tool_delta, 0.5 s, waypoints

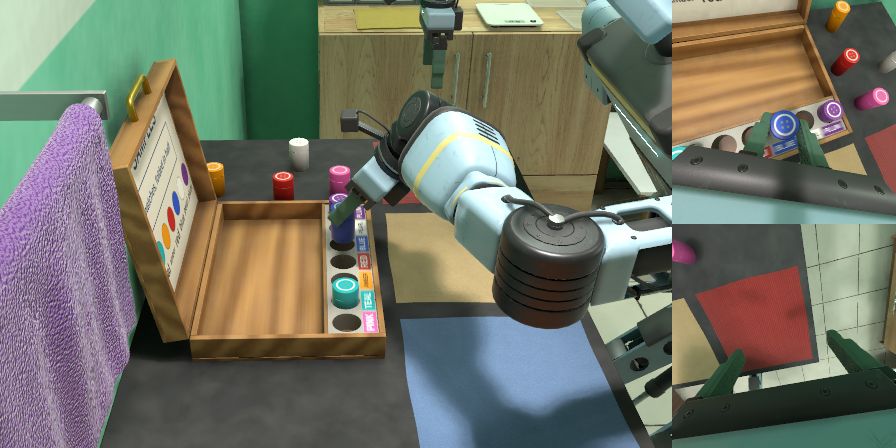R 179 507 1364, 0 100 0, -2 0 100, 110. L 13 581 982, -54 79 28, 46 0 89, 35. Base. Camera 680, 0 53 85, 100 0 0

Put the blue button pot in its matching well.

R500500500 L497501506500500500494 B500500500
